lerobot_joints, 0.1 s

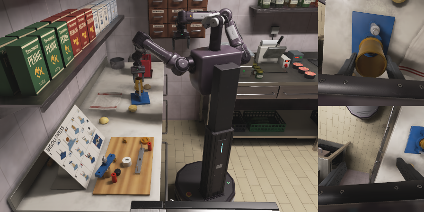R joints 150 -9 -118 73 -77 67 164, 438 74 430, 0 0 -100, 0 100 0, 110. L joints -39 134 16 94 -57 31 117, 495 418 179, -1 0 -100, 13 99 0, 60. Torso joints 828. Base. Camera -1226 774 973, 82 -25 -51, -30 -95 -2
{"right_j1.pos": 149.8, "right_j2.pos": -9.2, "right_j3.pos": -117.8, "right_j4.pos": 72.7, "right_j5.pos": -76.9, "right_j6.pos": 66.8, "right_j7.pos": 164.4, "right_grip.pos": 100, "left_j1.pos": -39.0, "left_j2.pos": 133.8, "left_j3.pos": 16.5, "left_j4.pos": 93.5, "left_j5.pos": -56.6, "left_j6.pos": 30.6, "left_j7.pos": 117.2, "left_grip.pos": 54, "t1.pos": 827.8, "forward.pos": 0.0, "left.pos": 0.0, "turn_left.pos": 0.0}

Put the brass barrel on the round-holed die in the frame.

{"right_j1.pos": 149.7, "right_j2.pos": -8.9, "right_j3.pos": -117.6, "right_j4.pos": 73.1, "right_j5.pos": -76.9, "right_j6.pos": 66.6, "right_j7.pos": 164.5, "right_grip.pos": 100, "left_j1.pos": -39.5, "left_j2.pos": 133.7, "left_j3.pos": 16.6, "left_j4.pos": 93.6, "left_j5.pos": -56.2, "left_j6.pos": 30.2, "left_j7.pos": 117.5, "left_grip.pos": 45, "t1.pos": 828.1, "forward.pos": 0.0, "left.pos": 0.0, "turn_left.pos": 0.0}
